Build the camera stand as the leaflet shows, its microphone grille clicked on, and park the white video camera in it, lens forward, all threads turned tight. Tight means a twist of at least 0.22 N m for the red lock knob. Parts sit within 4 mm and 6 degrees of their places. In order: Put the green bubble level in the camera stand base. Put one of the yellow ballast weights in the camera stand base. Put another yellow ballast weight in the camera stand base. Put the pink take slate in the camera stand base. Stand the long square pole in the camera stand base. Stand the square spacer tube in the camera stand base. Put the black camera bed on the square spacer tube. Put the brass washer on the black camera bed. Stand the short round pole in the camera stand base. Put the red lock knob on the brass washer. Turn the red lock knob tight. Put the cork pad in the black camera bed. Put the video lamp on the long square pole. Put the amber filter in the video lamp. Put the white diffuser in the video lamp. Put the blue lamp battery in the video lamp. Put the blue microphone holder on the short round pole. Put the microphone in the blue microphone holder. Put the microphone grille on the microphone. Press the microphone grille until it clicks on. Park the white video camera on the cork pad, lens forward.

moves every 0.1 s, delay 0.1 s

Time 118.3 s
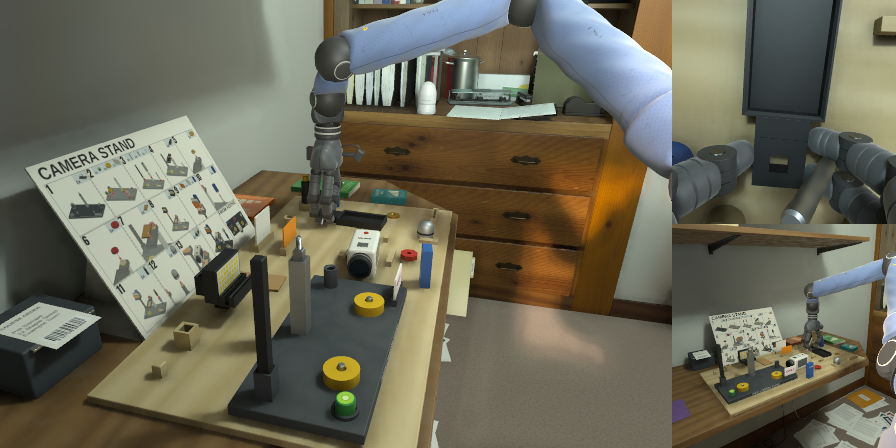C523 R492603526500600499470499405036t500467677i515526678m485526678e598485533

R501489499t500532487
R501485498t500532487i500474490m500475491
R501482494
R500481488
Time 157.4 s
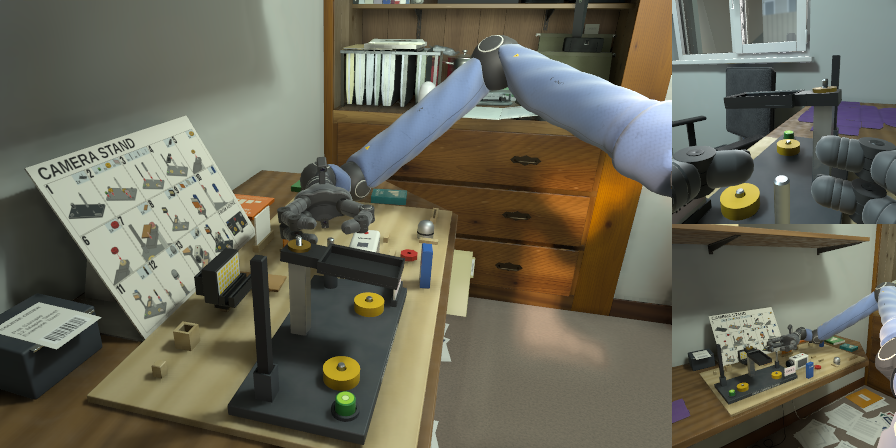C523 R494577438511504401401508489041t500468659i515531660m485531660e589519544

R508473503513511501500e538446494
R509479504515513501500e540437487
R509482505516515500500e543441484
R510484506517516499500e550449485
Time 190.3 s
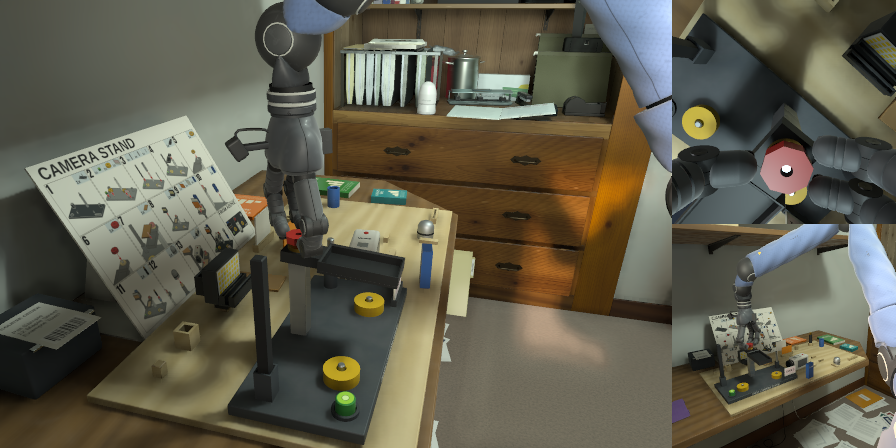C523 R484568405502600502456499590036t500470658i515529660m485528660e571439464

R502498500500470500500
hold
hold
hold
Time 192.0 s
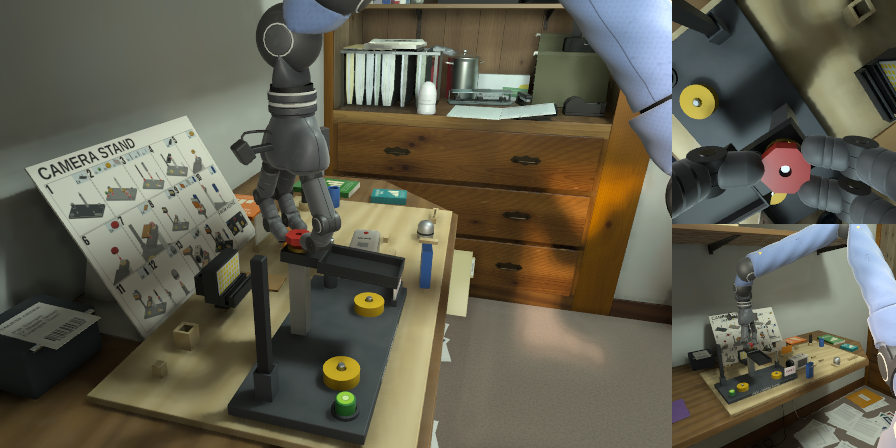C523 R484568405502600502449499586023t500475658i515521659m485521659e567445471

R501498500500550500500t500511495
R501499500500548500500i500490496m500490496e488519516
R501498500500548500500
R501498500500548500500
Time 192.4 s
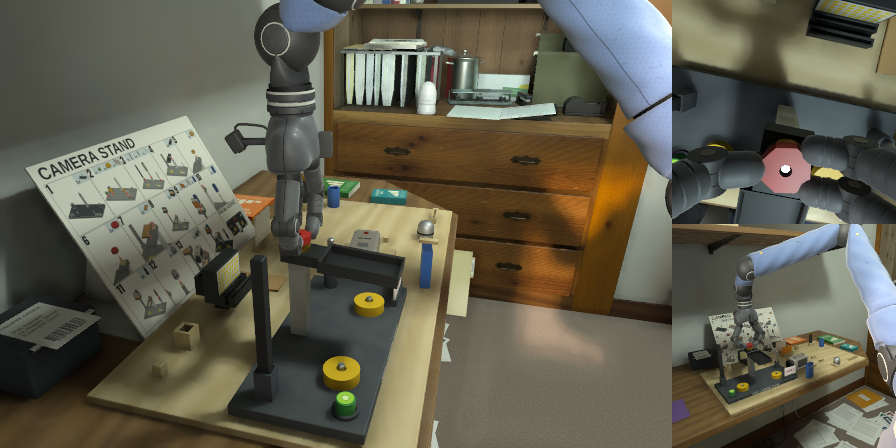C523 R484568405502600500522499598022t500476658i515521659m485521659e563452478

R501499500500548500500
R501498500500548500500
R502499500500546500500
R502499500500544500500e495507505
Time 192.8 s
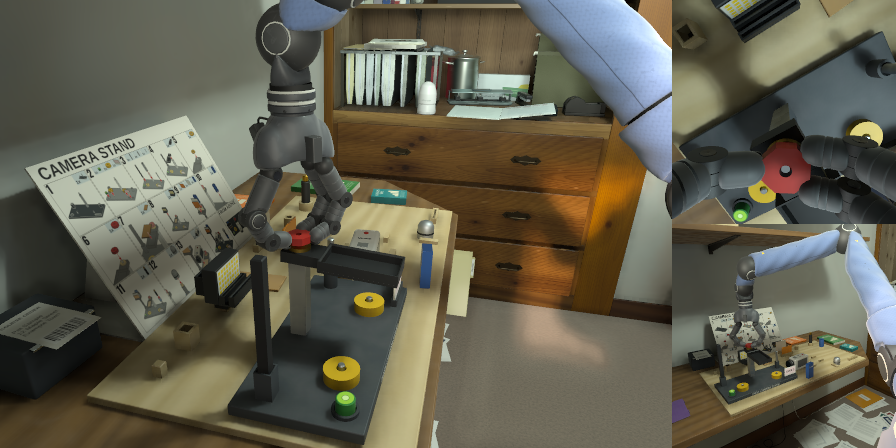C523 R484568405502600498581500558022t500476658i515521659m485521659e560458484

R501498500500542500500
R502498499500544500500
R502499500500546500500
R502499500500548500500
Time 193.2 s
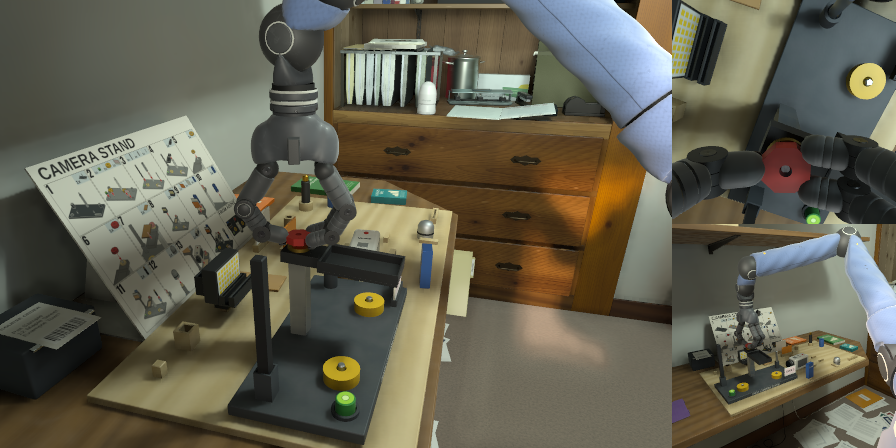C523 R484568405500600498600500495022t500476658i515520660m485521660e559461487

R502498500500548500500
R502498500500548500500
R502499499500548500500
R502499499500548500500
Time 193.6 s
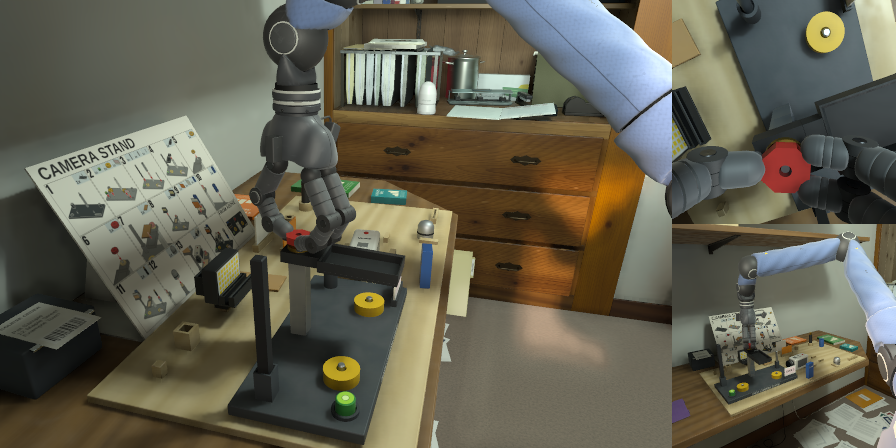C523 R484568406498600498572500430022t500476658i515520660m485521660e557465490

R502499499500547500500
R502499499500548500500
R502498499500547500500
R502499499500546500500e496503498
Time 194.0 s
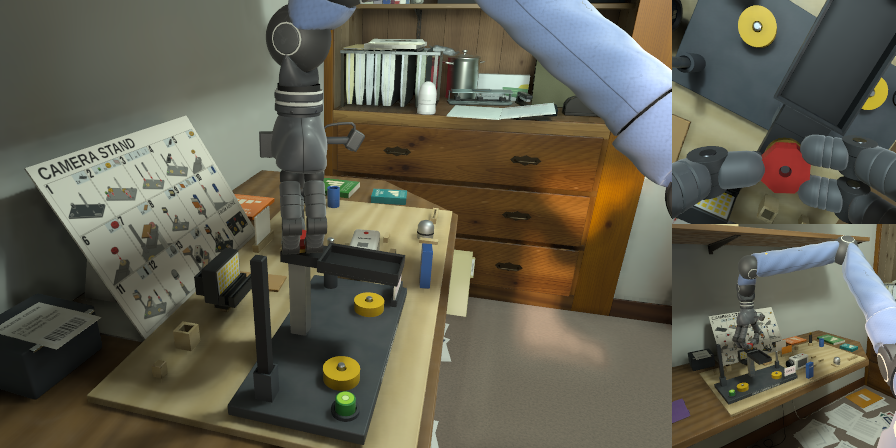C523 R484568406497600500507500400022t500475658i515520659m485521660e555468491

R502499499500545500500
R502498499500544500500e498498496
R501499499500543500500e502492492
R501499499500544500500
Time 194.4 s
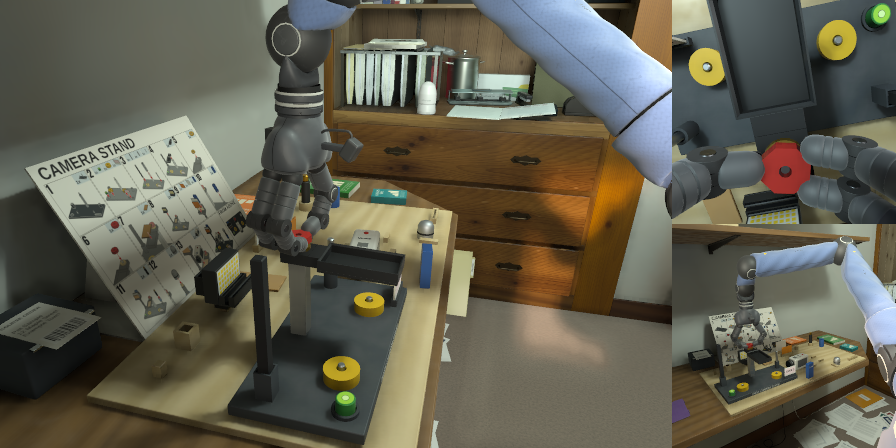C523 R484568406498600501443500418022t500475658i515520660m485521660e554468490

R501498499500545500500
R501499499500546500500
R502499499500535500500
R501498499500516500500
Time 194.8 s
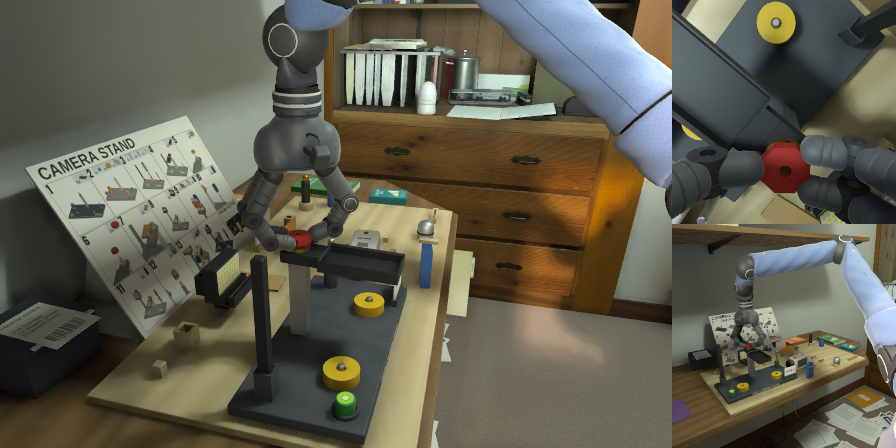C523 R484568405499600503404500473022t500475658i515520659m485521660e553468488

hold
hold
Rt500508496i500494497m500493497e501497499
Rt500502499i500498499m500498499e503493497
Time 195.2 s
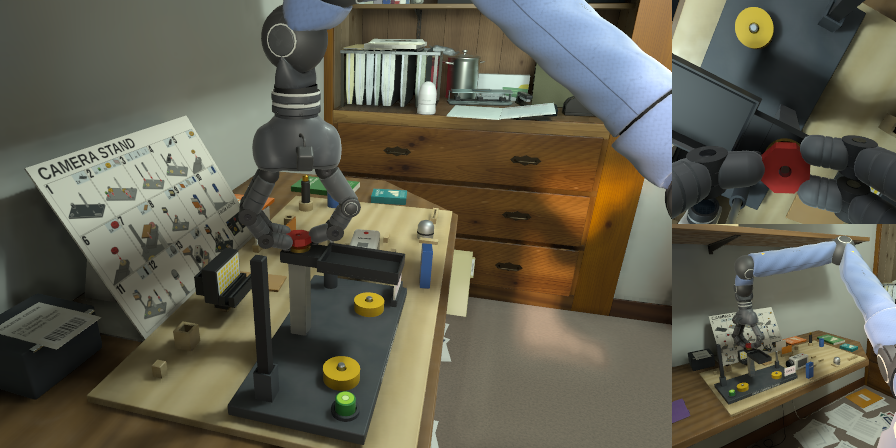C523 R484568405499600503401500487022t500475658i515520659m485521660e553468488

Rt500499500i500501500m500501500
R502499500500497500500t500498500i500502500m500502500
R502499500500484500500t500497500i500503500m500503500
R501499500500470500500t500496500i500505500m500505500
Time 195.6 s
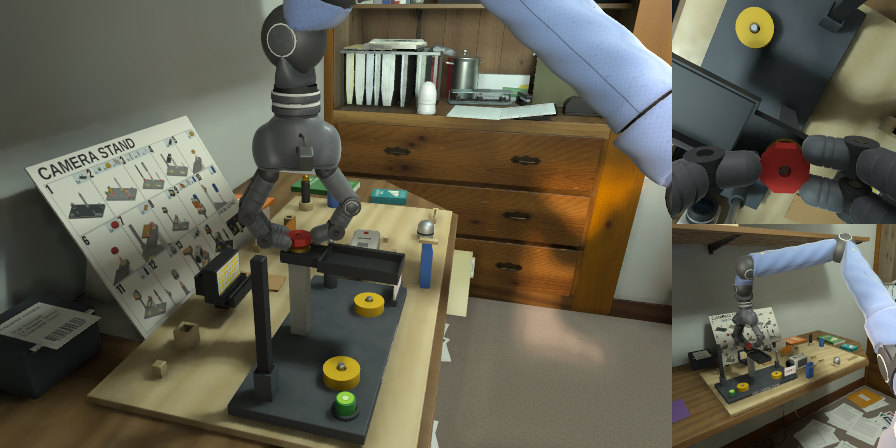C523 R484568405499600503401500485026t500473658i515522660m485522660e554466487

R501498500500460500500t500496500i500507500m500506500
R502498500500455501500t500498500i500505500m500505500
R502498500500453501500
R501498500500452500500t500501500m500501500
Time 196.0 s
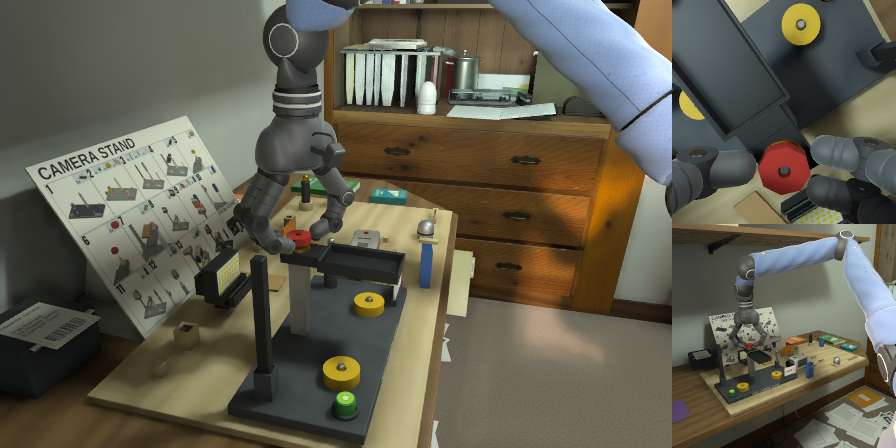C523 R484568405498600502424500435036t500469658i515528660m485528660e557464487

R501498500500452500500
R501499499500453500500m500499500
R501498500500453500500
R501498500500453500500
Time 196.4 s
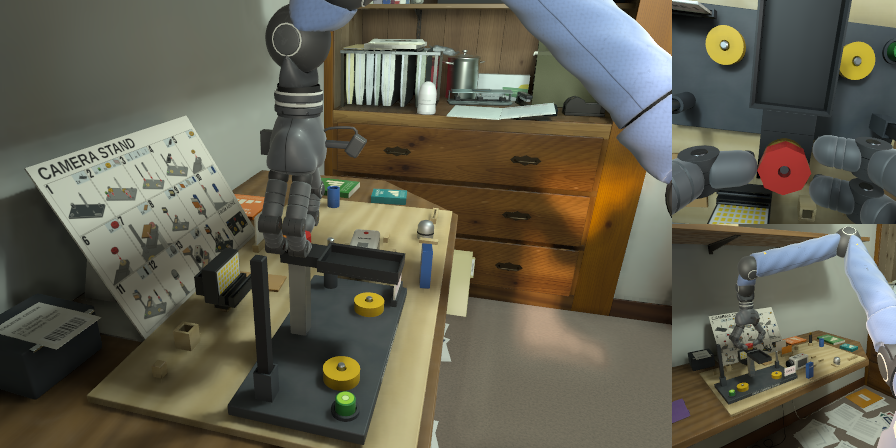C523 R484568405498600500487500401036t500470658i515529660m485529660e559460486

R501498500500453500500
R501498500500453500500
R501498499500452501500
R501498499500452501500
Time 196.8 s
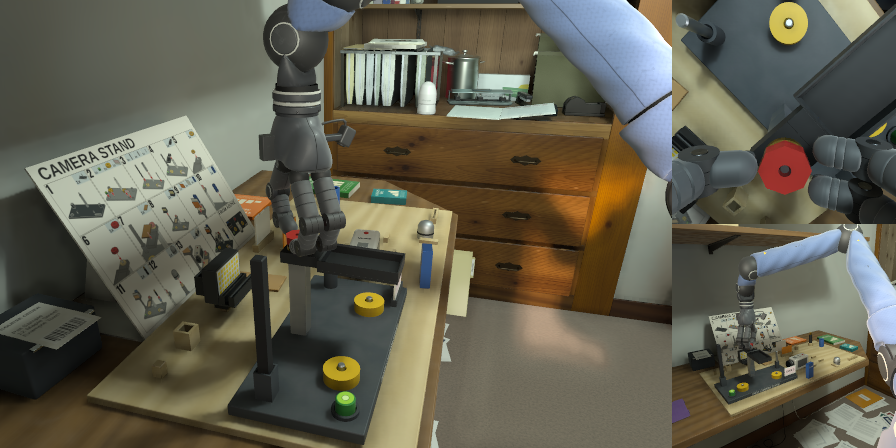C523 R484568405499600499556500417036t500470658i515529660m485528660e562456483

R501498500500453500500
R501498500500453500500
R501499499500453500500
R501498499500453500500
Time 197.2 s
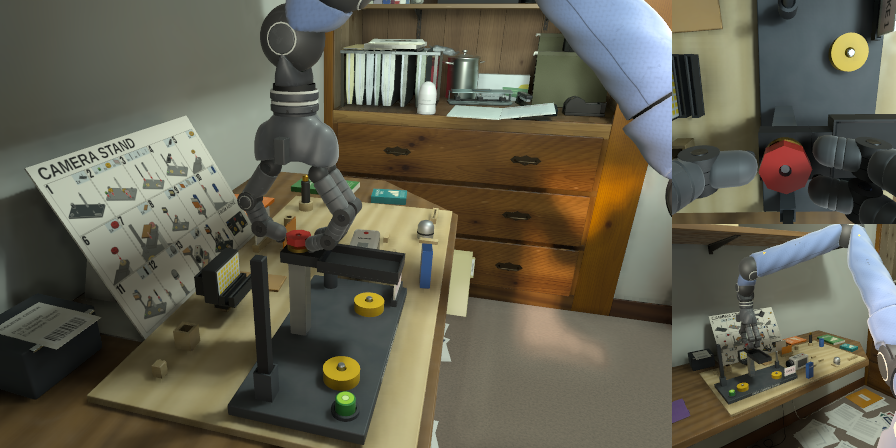C523 R484568405500600498597499475036t500470658i515529660m485528660e565451479

R501498499500453500500
R502498499499451500500
R502498500499450500500
R502498500500451501500
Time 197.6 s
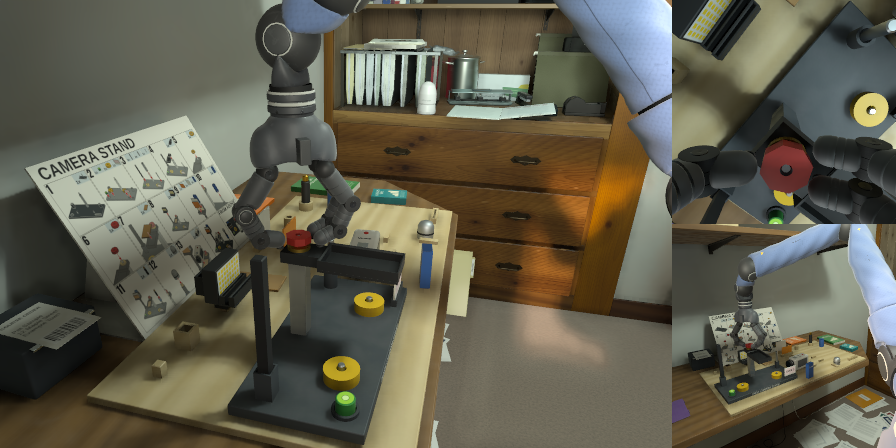C523 R484568405502600499589499546036t500470658i515529660m485528660e568445473

R501498500500451501500
R501498499500452500500
R502498499500454500500e500497491
R502499500500454500500e497503500
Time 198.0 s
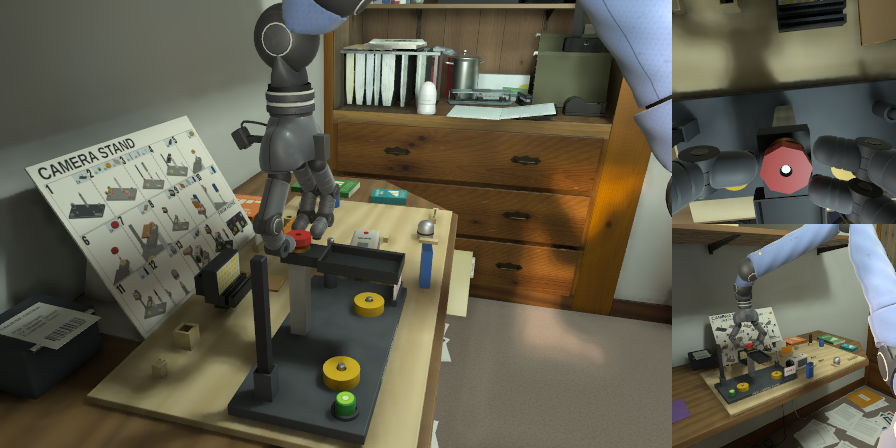C523 R484568405503600500534499594036t500470658i515529660m485528660e572439464

R502499501499453500500e496503502
R502498500500453500500e496502501
R502498499500453500500e496502500
R502499499500453500500e497502500
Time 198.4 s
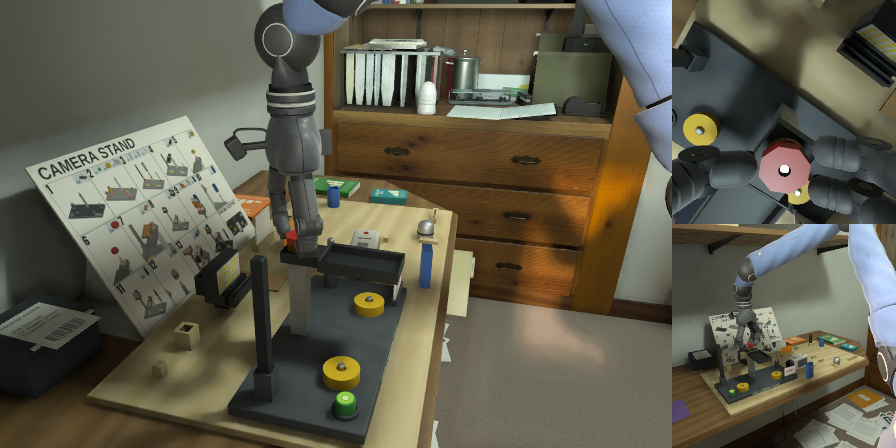C523 R484568405502600502464499593036t500470658i515529660m485528660e571439464

R501499500500460500500e497502500
R501498500500478500500
hold
hold
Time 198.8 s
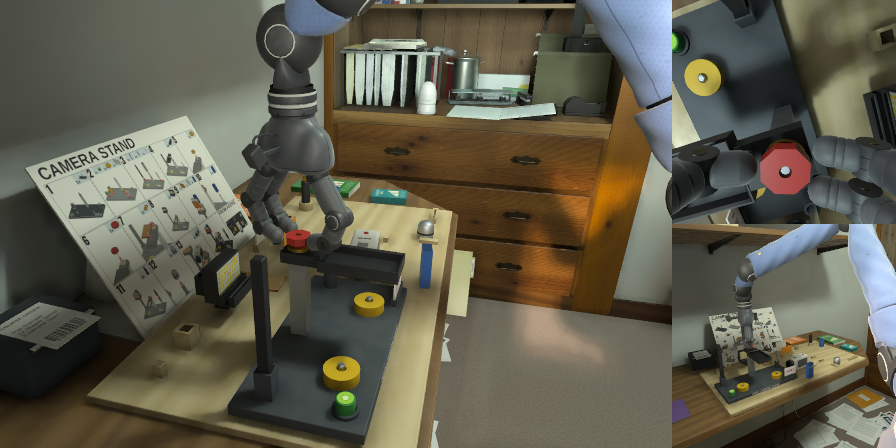C523 R484568405502600503421500561036t500470658i515529660m485528660e571439463

R502499500
hold
hold
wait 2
R502499500500498501500t500504500i500495500m500495500e495505505
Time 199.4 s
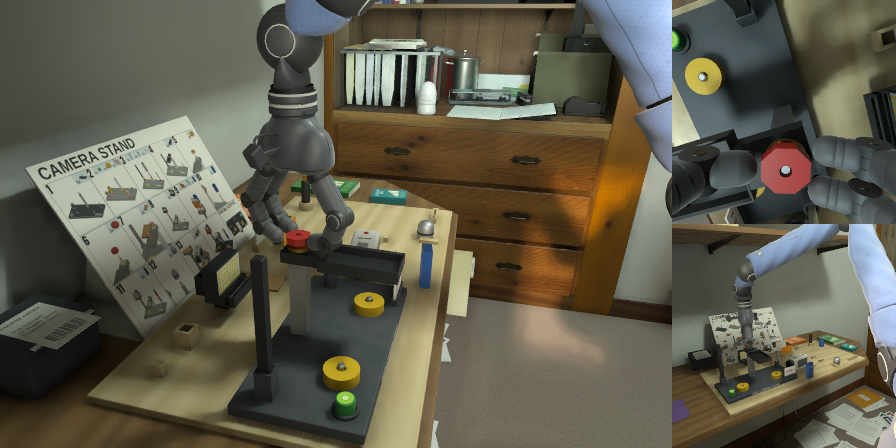C523 R484568405502600503421500561036t500470658i515529660m485528660e571439464

R502499500500496501500e494507508
R501498500500497500500i500495500m500495500e494505505
Rt500503500i500495500m500495500
Rt500498500i500495500m500495500
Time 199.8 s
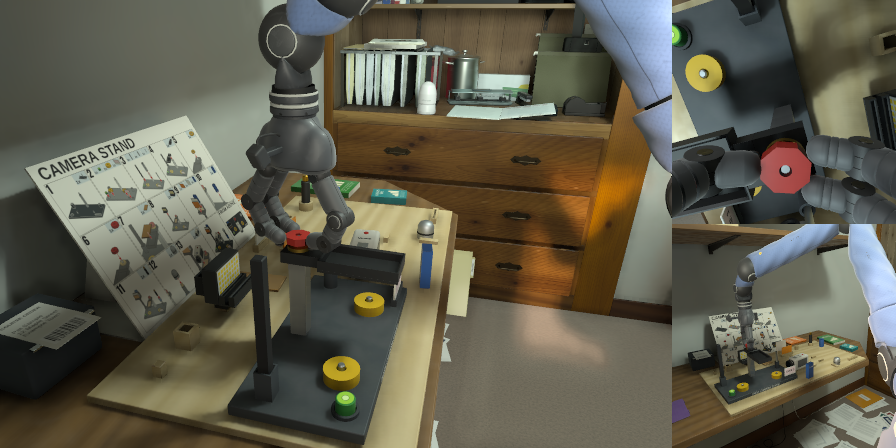C523 R484568405501600503418499558028t500473658i515524660m485523660e571440466

Ri500495500m500501500
Rt500506497i500495497m500495497
R502499499500503500500t500515493i500490494m500489494e495505504
R502499499500515500500t500520490i500485492m500484492e490512512
R502498500500528500500t500514493i500488494m500487494
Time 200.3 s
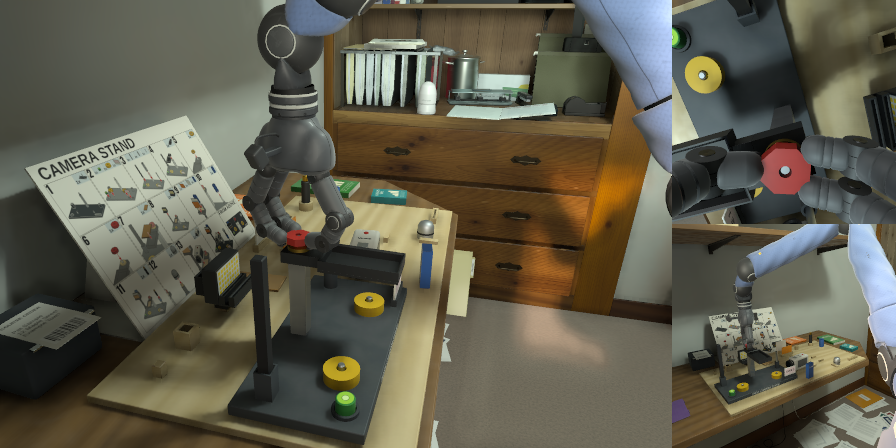C523 R484568405501600502421499562023t500476657i515521659m485521659e570441466

R501498500500539500500t500513494i500488495m500488495
R501498499500547500500t500515493i500487494m500486494
R501498499500550500500t500517491i500485493m500485493
R501498500500549500500t500518491i500484493m500484493
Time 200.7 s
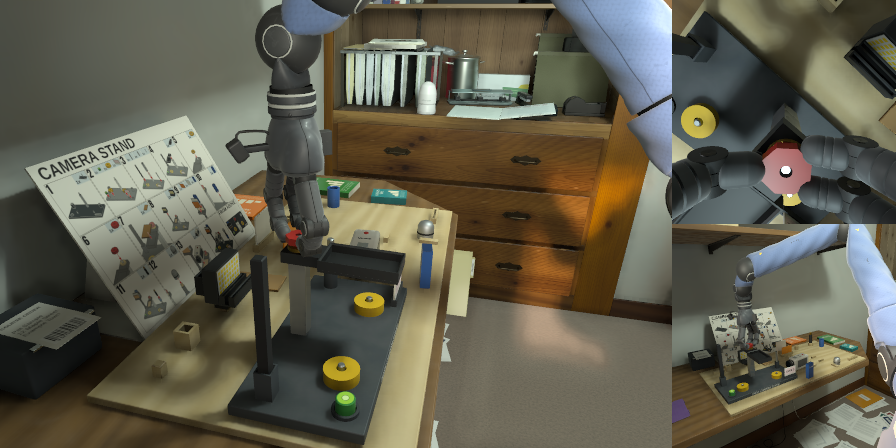C523 R484568405502600501472500596022t500476657i515520659m485521659e566447472

R501498500500549500500e488518516
R501498500501549500500
R501498500500549500500
R502498500500548500500
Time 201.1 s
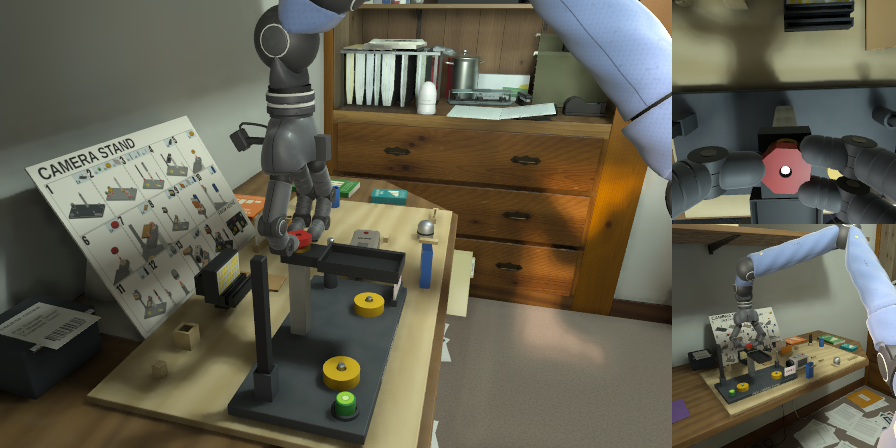C523 R484568405502600500545499590021t500476658i515520659m485520659e562453479

R502498500500548500500
R502498500500546500500
R502498500500543500500e496509506
R502498500501542500500
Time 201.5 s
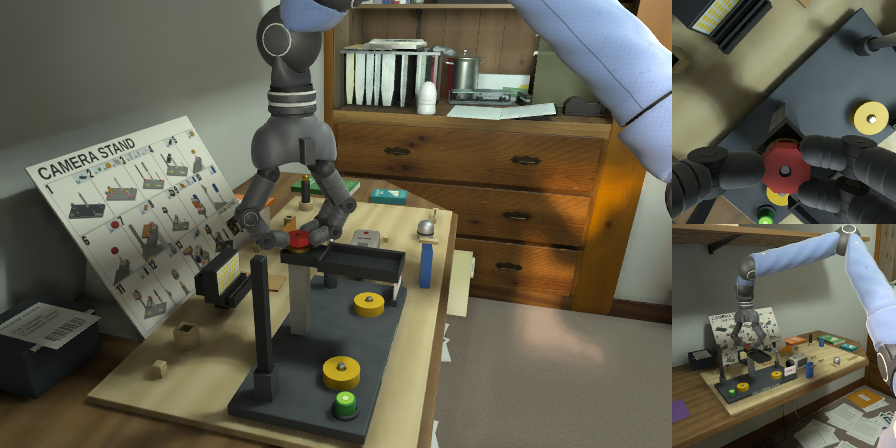C523 R484568405501600498592499538021t500476658i515520659m485520659e560459485

R502498500501544500500
R502499500500546500500
R502498500500547500500
R502498500500547500500
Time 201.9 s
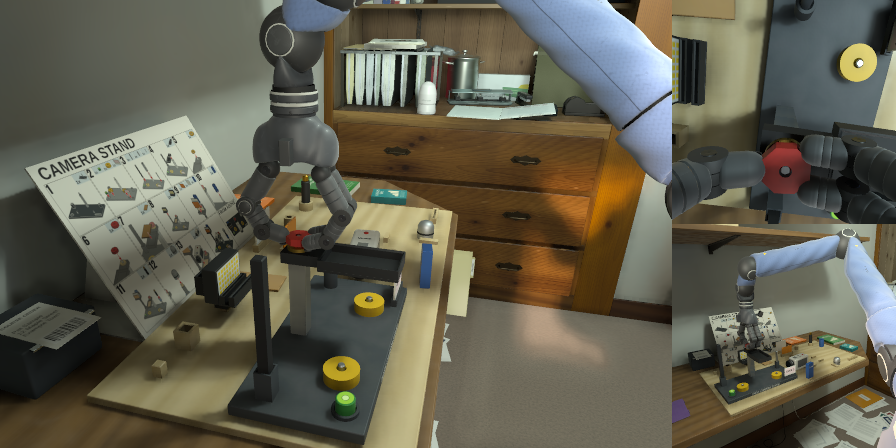C523 R484568405500600498596499472021t500476658i515520660m485520659e558462487

R502499500500547500500
R502499500500547500500
R502498500500547500500
R502498500500548500500
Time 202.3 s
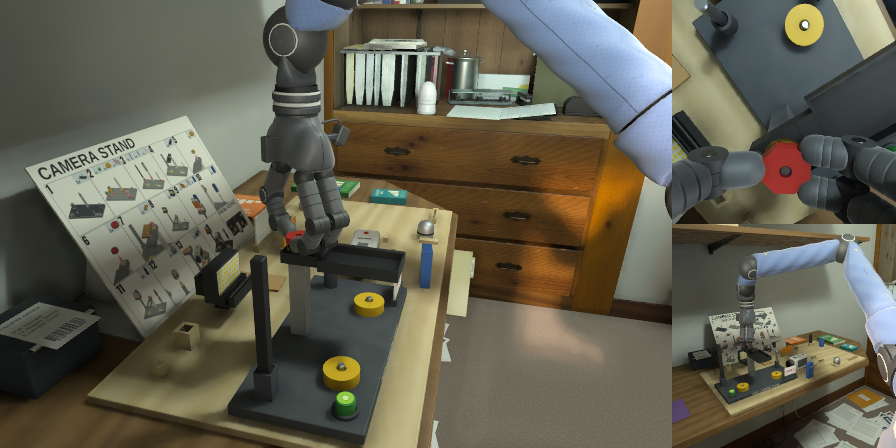C523 R484568406499600499554500416021t500476658i515520660m485520660e556467490

R502499500501547500500t500518490
R502499499501546500500t500517491i500486493
R502498499500545500500t500518490i500485492e496503500
R502498499500545500500
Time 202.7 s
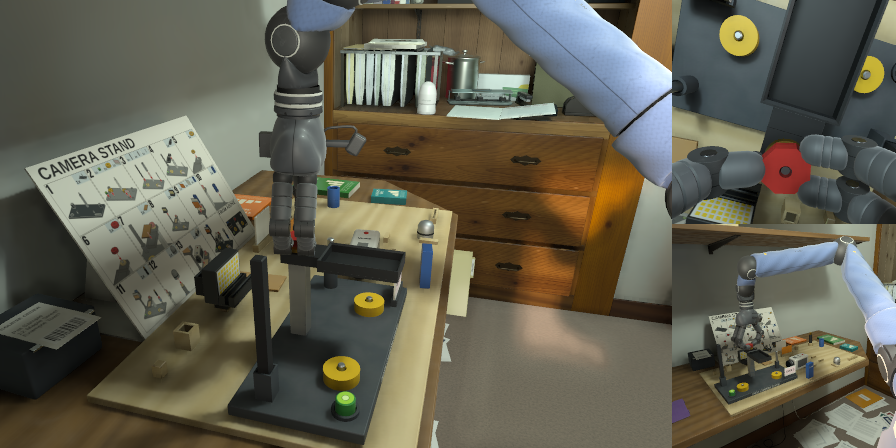C523 R484569406498600501486500401021t500476658i515520660m485520660e554469490

R502499499500545501500e497501498
R502499499500545501500e503492494
R502498499500540500500
R502498500500524500500
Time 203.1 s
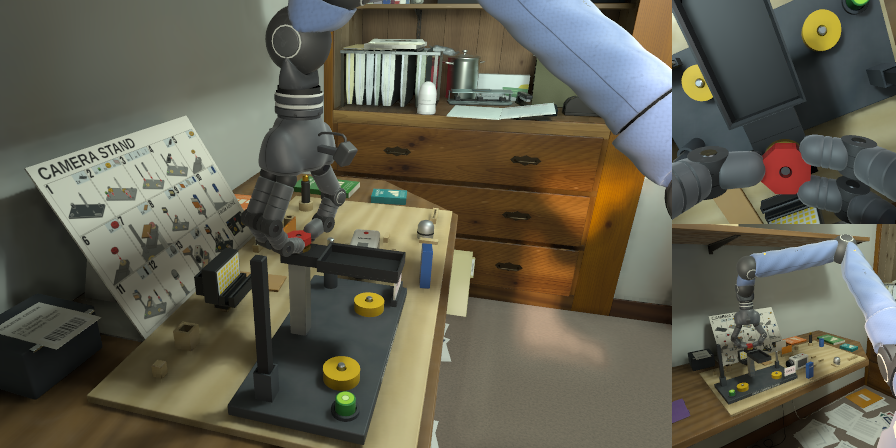C523 R484569405498600502428500430021t500476658i515520659m485520660e555467489

hold
hold
R502498499500503500500e499499497
R502498499500513500500e504490492
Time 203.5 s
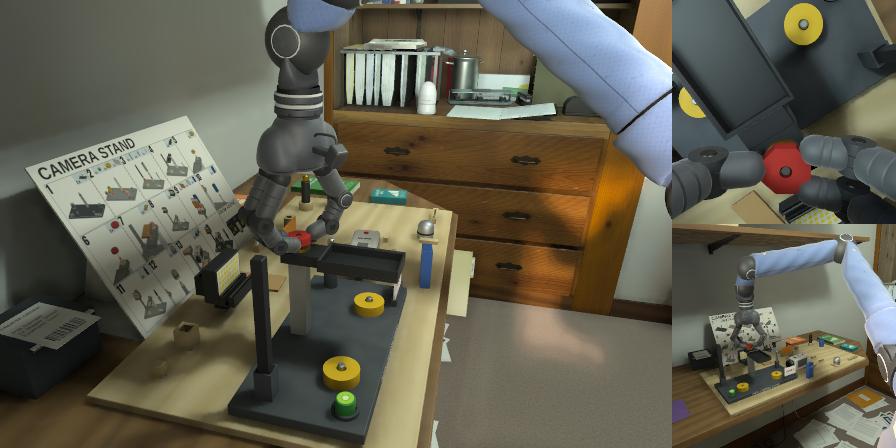C523 R484569405498600502420500440021t500476658i515520659m485520660e555467489

R502498499500521500500e508484489
R502498499500516500500
Re501498498
hold
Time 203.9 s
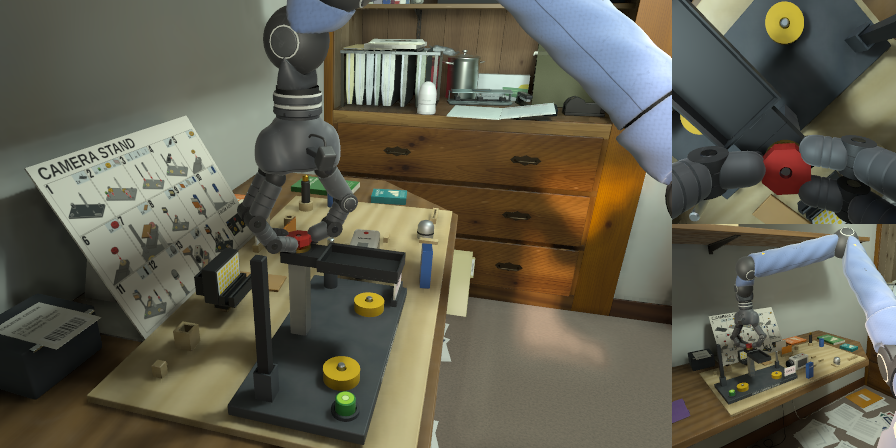C523 R484569405499600502409500458021t500476658i515520659m485521660e557462485

hold
Rt500514493i500489495m500487494
Rt500505498i500496499m500495499
Rt500499500i500501500m500501500
Rt500498500i500502500m500501500
R501498500t500497499i500503499m500502499
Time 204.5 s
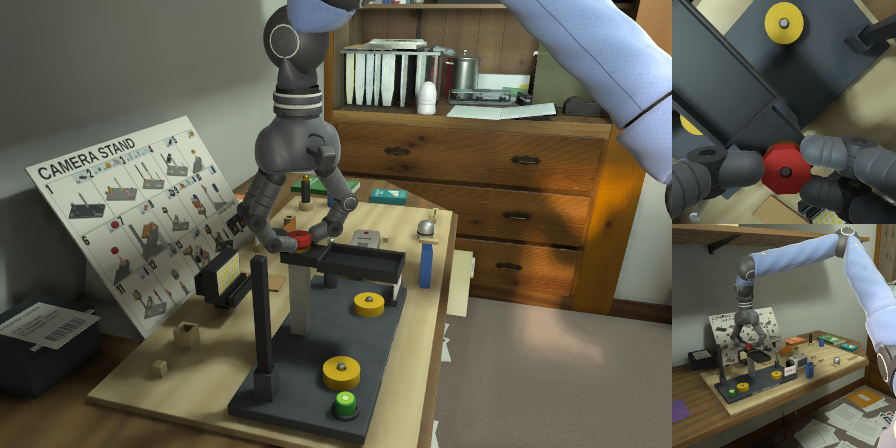C523 R484568405499600502409500458024t500475658i515521660m485522660e558461485

R501497500t500496500i500504500m500503500
R501493500t500493502i500509500m500508500
R501489500t500495501i500510500
R501486500t500498500i500506500m500504500
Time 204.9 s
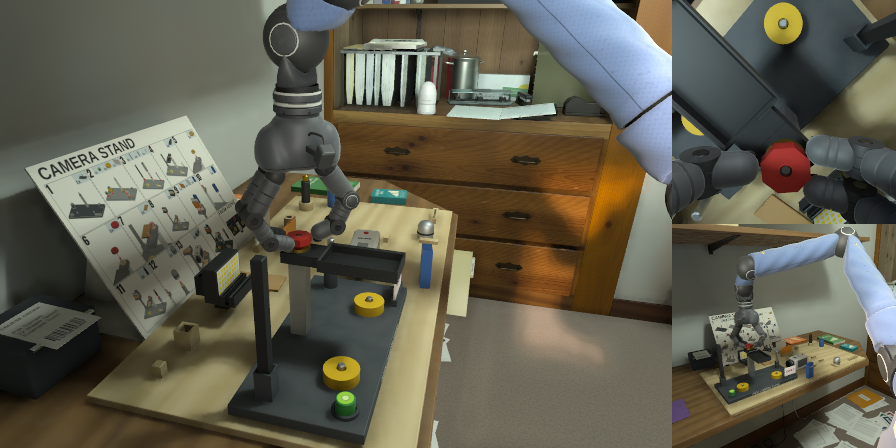C523 R484567405499600502409500459033t500470658i515525660m485526660e558460485

R501485500i500501500
R500486503500501500500
R498489508500503499500
R493493517501506498500e507490494
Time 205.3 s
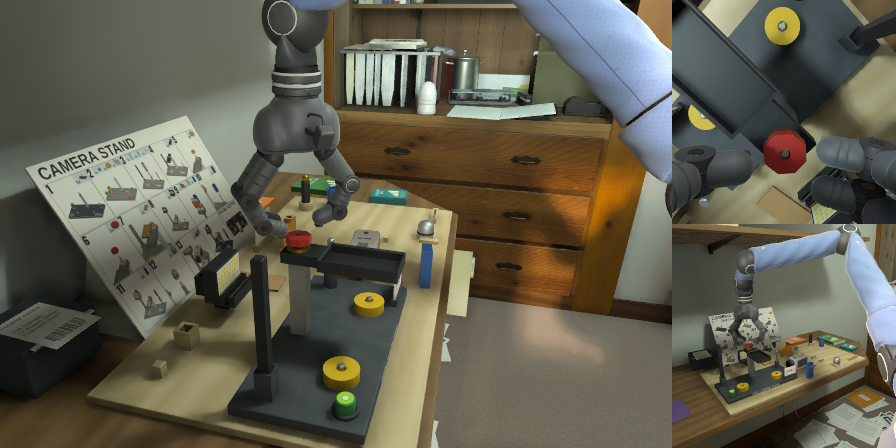C523 R484562406499600502409500459040t500468658i515531660m485530660e560458484

R488497526501508498500e508489493
R486502533501512498500e501501503
R484510539500515498500e494513512
R483516541500517498500e493515513
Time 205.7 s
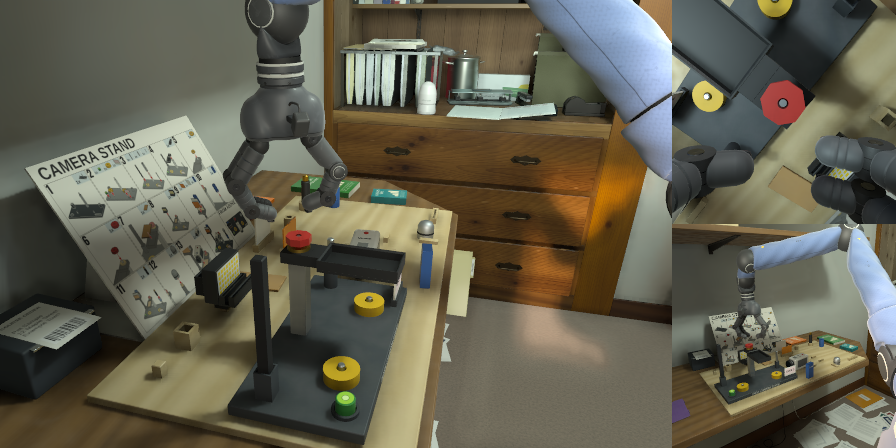C523 R479561416502600503404503471040t500468658i515530660m485530660e563456483

R484519540500517498500e496507505
R484522537501517498500e493508503
R484525534501517499500e488517508
R483530531500515499500e483524512
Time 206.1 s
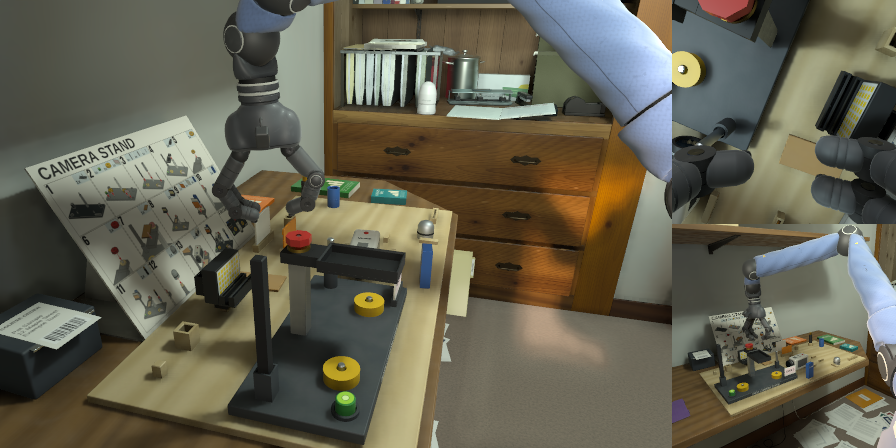C523 R471570434507600501400507497040t500468658i515530660m485530660e561460487

R482534528500513499500
R481537521500510499500
R482537515500506499500
R486531510500503500500
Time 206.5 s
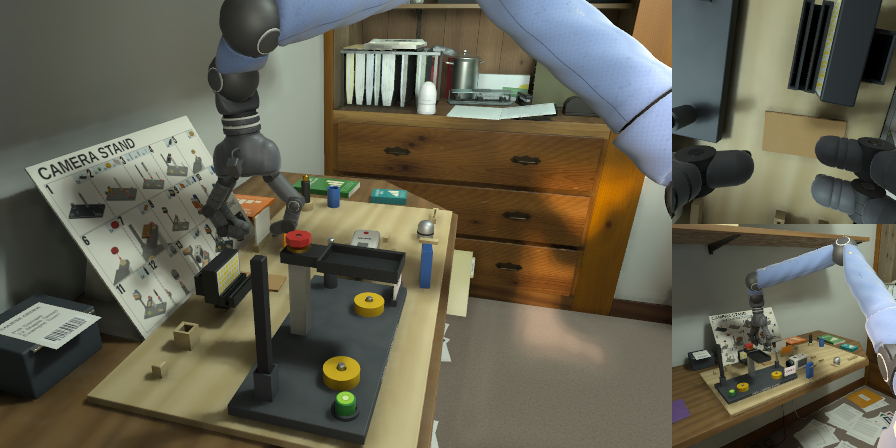C523 R463585446510599498402510517040t500468658i515530660m485530660e553470491

R490522506500501500500
R495511502
hold
R502498499
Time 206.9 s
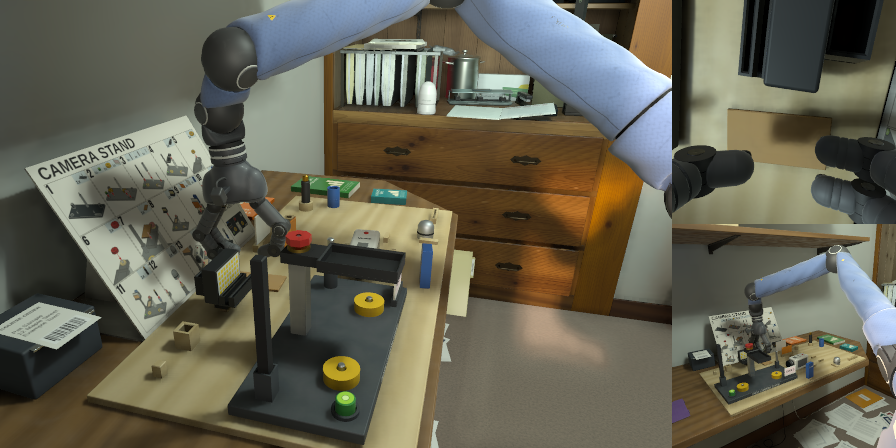C523 R457596449511599498403512519040t500468658i515530660m485530660e547477491

hold
hold
hold
hold
R500497499
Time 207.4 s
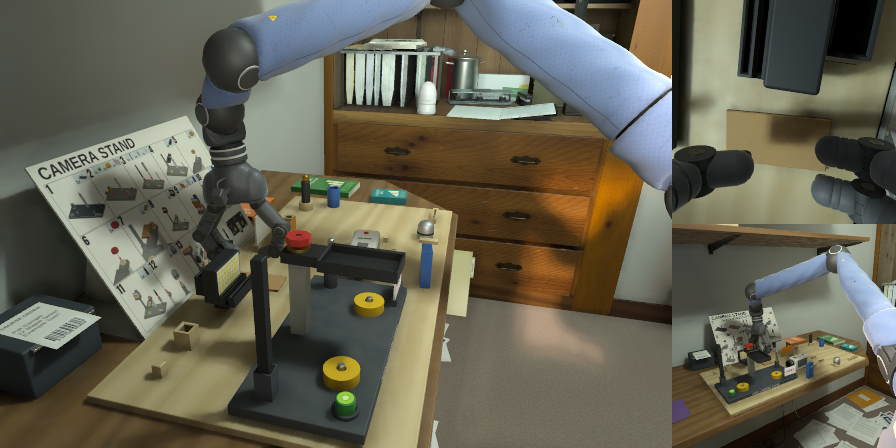C523 R457596449511599498402511519040t500468658i515530660m485530660e548477491

hold
hold
hold
Rt500495503i500508506m500508506
Rt500490512i500512516m500512516
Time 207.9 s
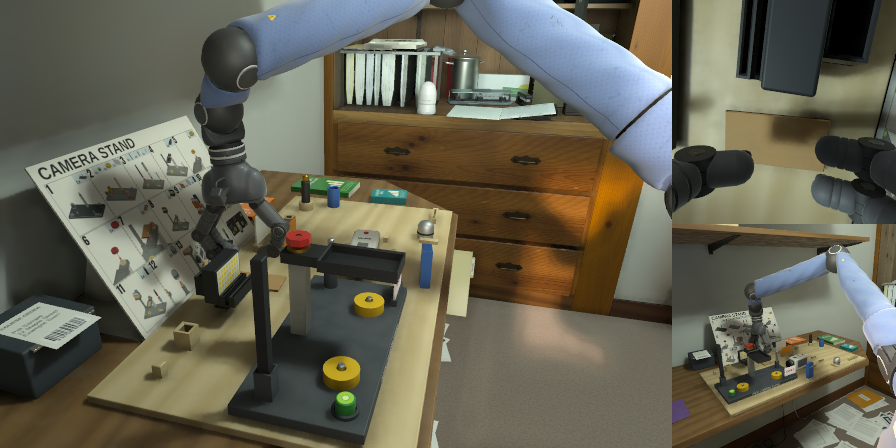C523 R457596449511599498402511519040t500468658i515531660m485531660e547477491

Rt500485517i500511514m500511514
hold
Ri500507504m500506504
Ri500506503
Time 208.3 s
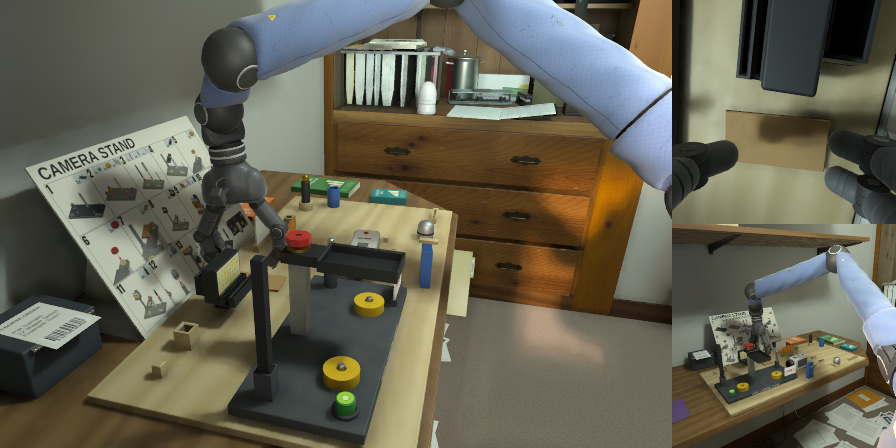C523 R457596449511599498402511519068t500453676i515543675m485543676e547477491

hold
Rt500498500i500501501
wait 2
R502502500
R502508501500500501500
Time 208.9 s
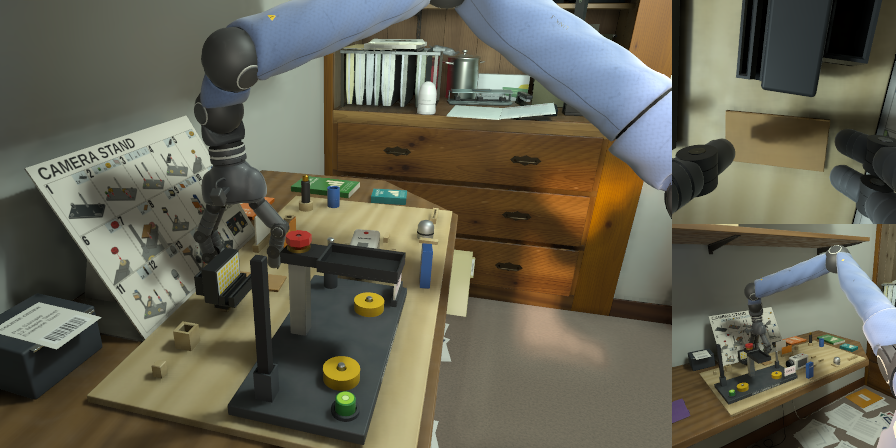C523 R457596449511599498402511519075t500450677i515548678m485548678e548477491

R502511502
R502509501
R502505500
R501502499
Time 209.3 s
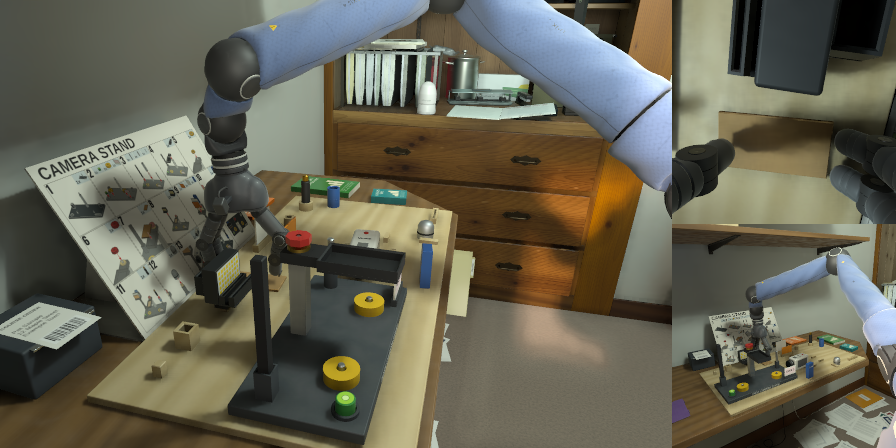C523 R457601449510599498402510519075t500450677i515548678m485548678e547479493

R501501499
R501500500
R502499500
R504498499
